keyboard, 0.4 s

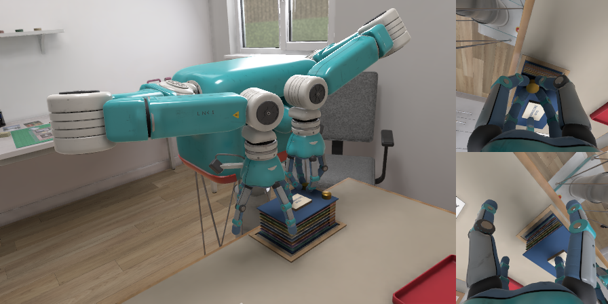R 45 358 582, 1 100 0, 78 0 62, 126, tips 0 -73 123, 72 0 123, 0 72 123, -72 0 123. L 153 360 701, 1 100 -1, 98 0 22, 18, tips 0 16 123, 15 0 122, 0 -16 123, -17 0 122. Base. Camera 1308, -3 36 93, 100 8 0

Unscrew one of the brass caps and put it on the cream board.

R> x9 L> e32 z9 thumb 0 4 1 index 4 0 0 middle 0 -4 0 ring -3 0 0
